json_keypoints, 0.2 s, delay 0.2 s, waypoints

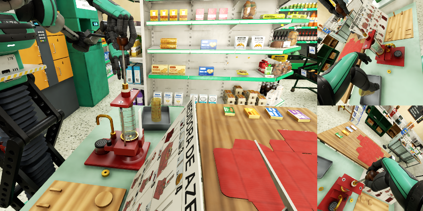R 482 1 1197, 0 0 -100, 100 -1 0, 16, tips 15 30 124, 23 60 125, 6 62 125, -10 43 56, -22 42 51. L 376 187 1056, 0 0 -100, -64 77 0, 76, tips 15 -1 124, 24 -92 126, 6 -92 125, -10 -41 66, -21 -39 60. Camera 691 -558 1255, -16 90 -41, 99 17 -1
{"right": {"points": [482.0, 0.2, 1317.4, 464.2, 0.9, 1197.4, 500.1, 0.6, 1197.4], "thumb": [15.0, 30.1, 124.3], "index": [22.8, 60.3, 124.6], "middle": [6.0, 62.0, 125.1], "ring": [-10.0, 43.0, 55.6], "little": [-21.9, 42.0, 50.6]}, "left": {"points": [375.5, 187.5, 1176.0, 344.9, 224.1, 1055.9, 406.7, 150.5, 1056.2], "thumb": [15.2, -1.3, 124.4], "index": [24.1, -92.3, 125.8], "middle": [6.3, -92.4, 125.3], "ring": [-10.0, -40.6, 65.9], "little": [-21.2, -38.7, 60.0]}}

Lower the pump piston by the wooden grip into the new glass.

{"right": {"points": [482.3, -0.4, 1319.4, 472.1, 0.4, 1199.3, 492.7, -0.1, 1199.4], "thumb": [15.7, 41.1, 121.3], "index": [22.0, 55.2, 122.8], "middle": [5.9, 56.1, 122.4], "ring": [-10.1, 43.3, 55.5], "little": [-21.2, 41.2, 50.9]}, "left": {"points": [376.1, 186.8, 1176.7, 345.7, 223.3, 1056.6, 407.3, 149.9, 1056.9], "thumb": [15.2, -1.1, 124.4], "index": [24.0, -93.0, 125.7], "middle": [6.3, -92.2, 125.3], "ring": [-10.1, -40.8, 64.7], "little": [-20.9, -38.6, 60.0]}}
